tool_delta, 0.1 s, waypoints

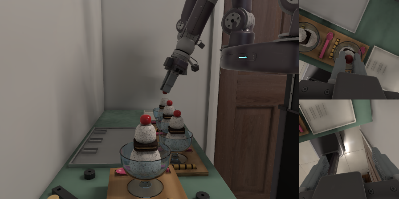R 170 53 1083, 0 100 -1, 5 1 100, 94. L 63 105 827, -42 90 -12, -28 0 96, 18. Base. Camera 272, 0 18 98, 100 -1 0

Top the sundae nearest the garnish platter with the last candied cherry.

R501501500500500499501 L495501511500500500499 B500500500
